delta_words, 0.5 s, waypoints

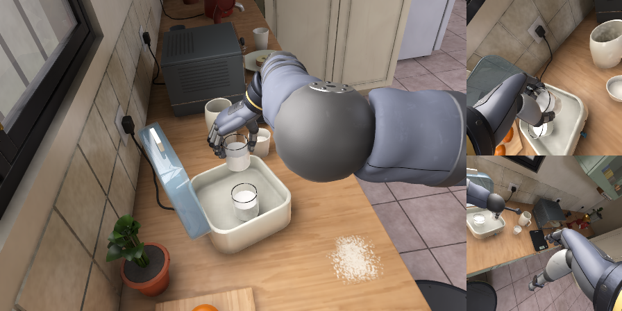R 307 158 623, 0 100 0, -79 0 62, 96, tips 15 -12 123, 21 106 124, 4 106 125, -13 107 122, -28 104 102. L -45 483 576, 1 100 0, 99 -1 -16, 48, tips 16 -17 124, 22 -78 125, 4 -81 125, -13 -75 122, -27 -75 110. Camera 1548, -7 66 75, 99 11 0

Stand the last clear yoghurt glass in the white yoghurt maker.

R right 0 L left 25 near 19 ccw 1 close 15t503459486i499524495m500516497r500505499l500503500
